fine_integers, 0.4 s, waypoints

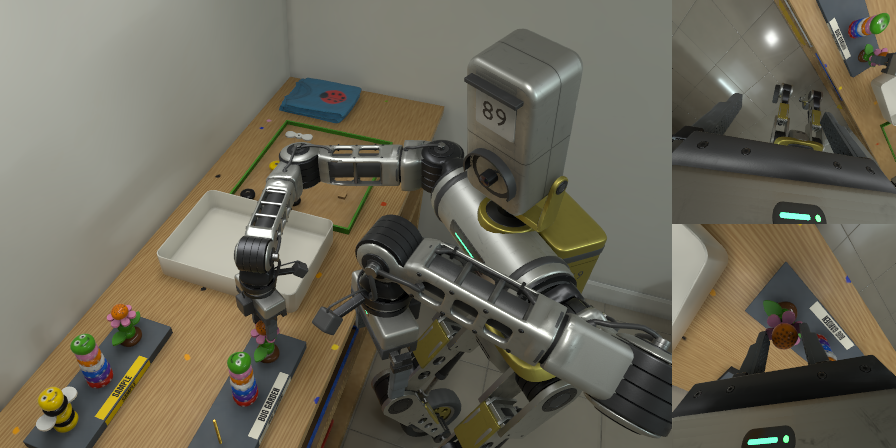R 470 -114 128, 0 1 -100, -32 95 1, 43. L 358 186 400, 0 0 -100, 0 -100 0, 110. Base. Camera 563 589 1069, -24 -69 -69, -95 33 1
46989,-11352,12775,-5063,30996,85,4318,35793,18628,39981,31413,5,-5,11000,0,0,0

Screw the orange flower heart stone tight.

47001,-11352,12727,-11689,29160,92,4318,35795,18627,39981,31413,5,-5,11000,4,-6,-1
